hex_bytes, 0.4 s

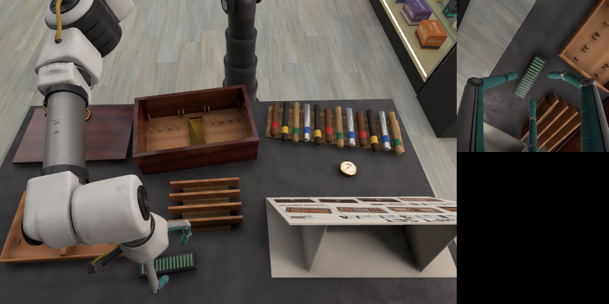R -151 626 125, 0 100 0, -14 0 99, 78, tips 0 -45 200, 40 23 200, -39 23 199. Base. Camera 1541, -2 85 53, 100 2 0

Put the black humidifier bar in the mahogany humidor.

7FB8019218147F28018D3800800800800800800800800800800800800
